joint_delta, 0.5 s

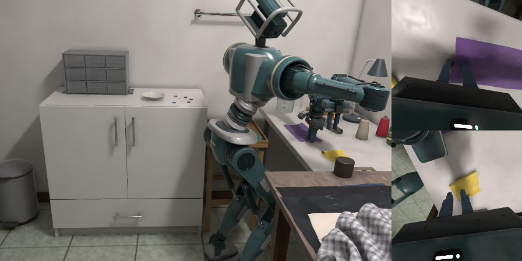R joints 84 65 -89 138 85 -89 1, 303 -220 891, 0 -1 -100, 95 -30 0, 19. L joints 84 -5 -111 95 -98 76 86, 324 -75 774, 3 9 -100, 27 96 10, 25. Torso joints 346. Base. Camera -842 -1400 1416, 36 87 -35, 93 -37 4

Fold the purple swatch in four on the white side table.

R501499500499501499500500 L499502498500498499499492 B500500500
